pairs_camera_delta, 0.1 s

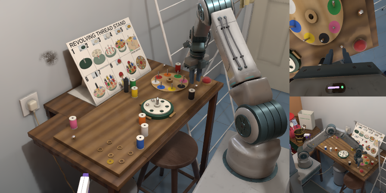R 235 -78 1473, 1 85 53, 83 -30 47, 30. Camera 1580, 0 -84 -54

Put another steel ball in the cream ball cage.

position x=+10 y=+3 z=+10 rotation rx=+0.2 ry=-0.1 rz=-0.1
